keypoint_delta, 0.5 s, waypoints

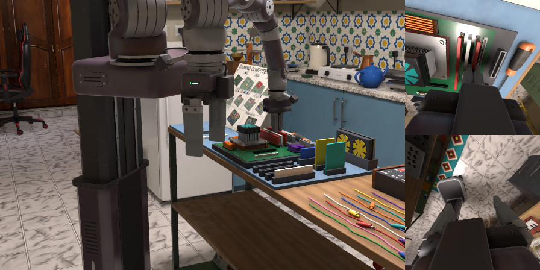R 4 216 841, 0 100 0, -38 0 -92, 94. L 272 432 1832, 0 100 0, 92 0 39, 6. Base. Camera 512, 0 24 97, 100 1 0

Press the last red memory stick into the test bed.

R499500499 L501516499493501498503501503 B500499500
